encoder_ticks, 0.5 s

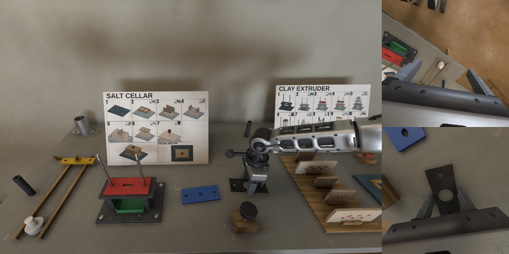R joints 75 72 -107 103 -102 61 -29, 371 -373 12, 0 0 -100, 90 -45 0, 55. L joints 113 68 -98 114 -77 98 -134, 381 299 280, 0 0 -100, 0 100 0, 110. Torso joints 444. Base. Head -24 36. Camera 120 -35 533, 74 -33 -58, -40 -92 0
2902,2868,834,3218,883,2744,1718,55,3329,2824,928,3348,1169,3163,527,110,444,0,0,2048,1779,2455

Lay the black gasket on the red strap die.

2968,2885,843,3261,910,2813,1728,45,3330,2824,928,3347,1170,3164,527,110,443,0,0,2048,1779,2455
